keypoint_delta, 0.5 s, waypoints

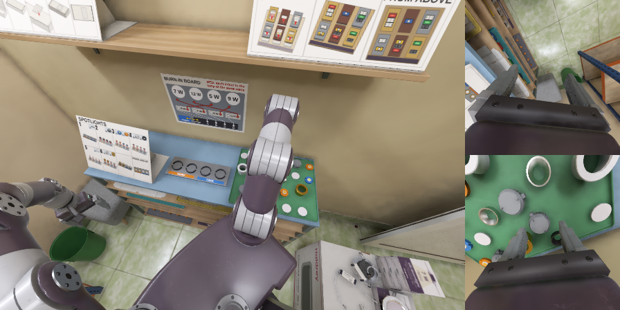R 189 743 528, 0 100 -1, -87 0 50, 64. L -569 682 210, 0 100 0, -74 0 -67, 94. Base. Head -42 53. Camera 812, 0 80 60, 100 0 0

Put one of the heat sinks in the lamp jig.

R507500498494500493505499511 L500500500500500500500500500 B500500500 E501500
